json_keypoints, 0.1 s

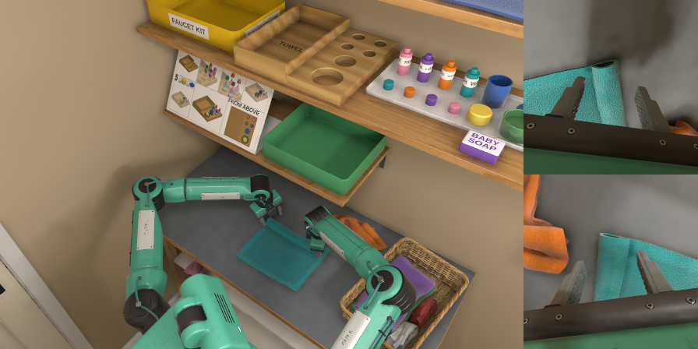R 661 46 52, 22 4 -97, -90 -37 -22, 64. L 660 266 55, 23 -4 -97, 91 -35 23, 64. Base. Camera -167 -389 1362, 54 45 -71, 61 -79 -4
{"right": {"points": [634.2, 41.2, 169.2, 699.2, 61.5, 61.7, 623.1, 30.2, 43.0]}, "left": {"points": [632.4, 270.9, 171.9, 698.3, 251.5, 64.9, 621.8, 280.7, 45.5]}, "base": [0.0, 0.0, 0.000]}

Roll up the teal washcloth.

{"right": {"points": [639.3, 38.3, 166.7, 704.2, 53.8, 58.3, 624.1, 34.2, 40.5]}, "left": {"points": [638.2, 273.2, 169.3, 703.5, 259.2, 61.0, 623.2, 276.7, 43.0]}, "base": [0.0, -0.1, 0.000]}
